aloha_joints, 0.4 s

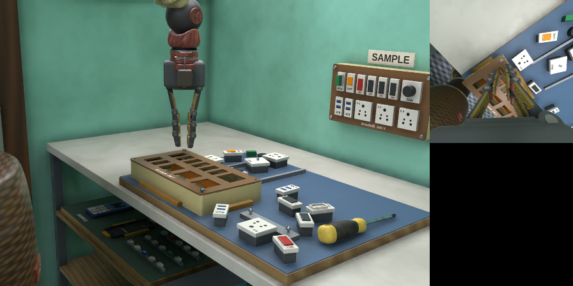R joints -31 15 33 92 1 40 129, 509 290 102, 0 1 -100, 99 -14 0, 15. Torso joints 218. Camera 304 -818 380, 24 94 -25, 97 -24 2
[-0.540, 0.254, 0.568, 1.603, 0.010, 0.703, 2.247, 0.11, 0.218]

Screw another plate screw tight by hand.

[-0.467, 0.196, 0.592, 1.670, 0.008, 0.670, 1.340, 0.12, 0.218]
